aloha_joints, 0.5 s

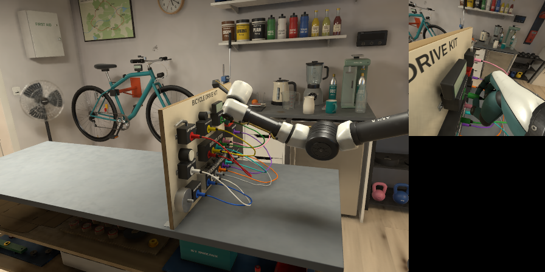R joints 56 38 55 -28 -92 100, 491 -708 265, 33 -40 -85, -59 -79 15, 1, tips 17 34 107, 18 55 109, 6 45 63, -10 43 56, -22 42 51. Torso joints 359. Base. Camera 672 433 560, -7 -96 -29, -99 8 -5
[0.975, 0.664, 0.965, -0.481, -1.607, 1.746, 0.01, 0.017, 0.034, 0.107, 0.018, 0.055, 0.109, 0.006, 0.045, 0.063, -0.010, 0.043, 0.056, -0.022, 0.042, 0.051, 0.359, 0.000, 0.000, 0.000]

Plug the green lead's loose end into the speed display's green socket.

[1.020, 0.650, 0.893, -0.508, -1.571, 1.751, 0.00, 0.018, 0.041, 0.102, 0.021, 0.044, 0.103, 0.006, 0.044, 0.063, -0.010, 0.043, 0.056, -0.021, 0.042, 0.051, 0.359, 0.000, 0.000, 0.000]
